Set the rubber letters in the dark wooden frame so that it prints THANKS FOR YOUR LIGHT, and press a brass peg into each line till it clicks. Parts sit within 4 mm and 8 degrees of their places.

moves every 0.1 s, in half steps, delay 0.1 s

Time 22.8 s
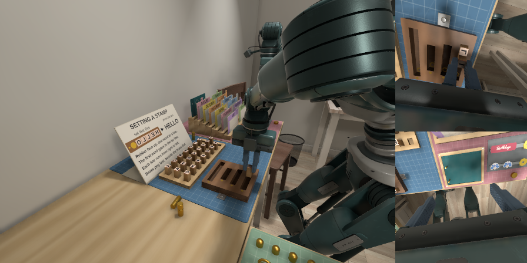C523 R568541447500600500539500592110e603501512 L537585370500600500588500452015e532500301

L500512500
L500510502
L500510502
L500510502
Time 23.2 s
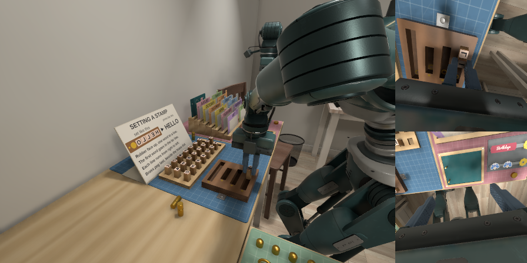C523 R568541447500600500539500592110e603501512 L538587371500600500588500452015e531501302

L500508500
L500506500
hold
hold
L500500500
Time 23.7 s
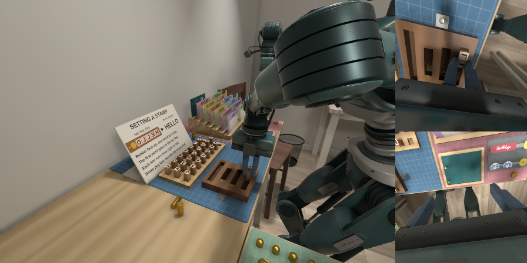C523 R568541447500600500539500592110e603501512 L538588371500600500588500452015e531502303

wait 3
L500500500500500500510
L500500500500500500508
hold
hold
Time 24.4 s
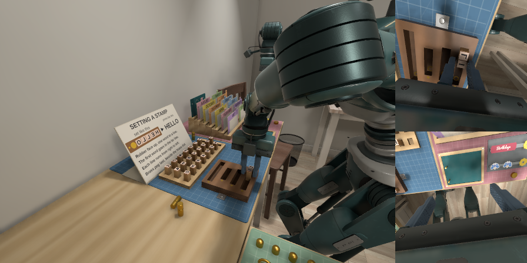C523 R568541447500600500539500592110e603501512 L538588371500600500588500452023e531502303

L500492500
L498472502
L487460513500488500500
L462466536500458500500
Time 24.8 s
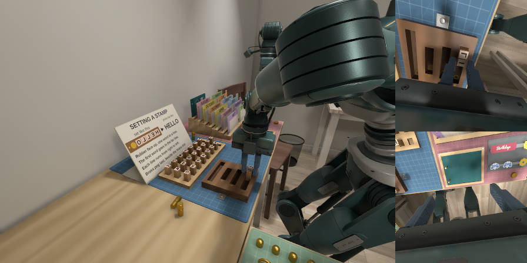C523 R568541447500600500539500592110e603501512 L537586371500600500588500452023e531501302

L436482555500434500500
L425494565500424498500e473494561
L423498567500422500500e473498567
L423498569500422500500e476498573
